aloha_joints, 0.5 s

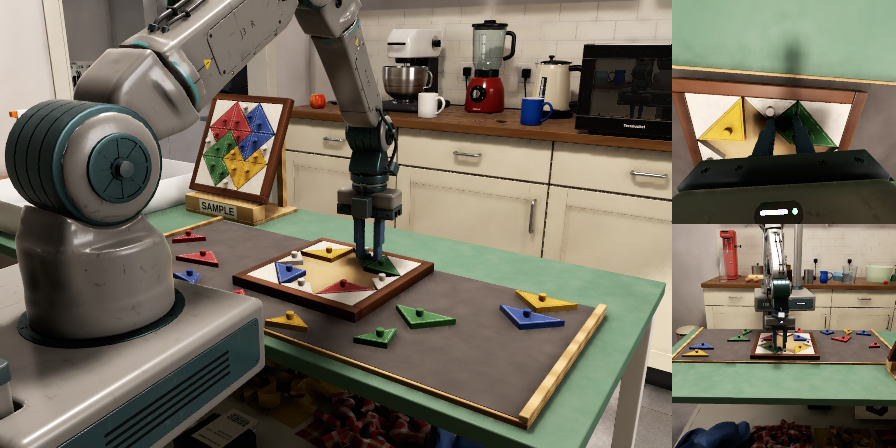R joints 9 52 8 89 -11 39 2, 630 -36 44, 0 -1 -100, 4 -100 1, 24. Torso joints 541. Base. Camera -332 -496 423, 84 46 -29, 48 -88 0
[0.158, 0.911, 0.143, 1.557, -0.188, 0.689, 0.040, 0.22, 0.541, 0.000, 0.000, 0.000]

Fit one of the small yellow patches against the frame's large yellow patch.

[0.104, 0.809, 0.168, 1.672, -0.202, 0.679, 0.134, 0.22, 0.540, 0.000, 0.000, 0.000]
